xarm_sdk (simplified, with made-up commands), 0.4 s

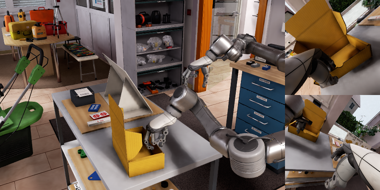R 578 -236 204, 6 1 -100, 99 14 6, 74, tips 11 6 134, 26 97 136, 7 96 135, -11 43 71. L 745 95 63, 3 2 -100, -88 -48 -4, 27, tips 15 -30 134, 25 -74 136, 7 -71 135, -11 -43 72. Base. Camera 664 1046 692, 13 -91 -39, -99 -13 -2
right.set_servo_cartesian([577.9, -236.1, 203.8, 176.3, -0.2, 98.2])
right.set_gripper_position(609)
right.move_thumb(11.3, 5.9, 134.0)
right.move_index(25.6, 96.5, 135.7)
right.move_middle(6.8, 96.3, 135.2)
right.move_ring(-10.8, 43.1, 70.9)
left.set_servo_cartesian([745.2, 95.1, 62.8, -177.9, 0.1, -61.4])
left.set_gripper_position(219)
left.move_thumb(15.2, -29.8, 134.0)
left.move_index(25.3, -74.1, 135.6)
left.move_middle(6.9, -71.5, 135.5)
left.move_ring(-10.9, -43.4, 71.5)
base.move(0.0, 0.0, 0.0)

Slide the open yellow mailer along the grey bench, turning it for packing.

right.set_servo_cartesian([577.9, -235.9, 203.8, 176.3, -0.2, 98.2])
right.set_gripper_position(613)
right.move_thumb(11.7, 5.6, 134.0)
right.move_index(25.6, 96.7, 135.6)
right.move_middle(6.7, 96.2, 135.2)
right.move_ring(-10.8, 43.6, 70.6)
left.set_servo_cartesian([745.7, 95.3, 57.1, -177.8, 0.1, -61.4])
left.set_gripper_position(84)
left.move_thumb(15.7, -38.0, 132.3)
left.move_index(25.2, -68.3, 134.4)
left.move_middle(6.9, -66.3, 133.9)
left.move_ring(-10.9, -43.4, 69.6)
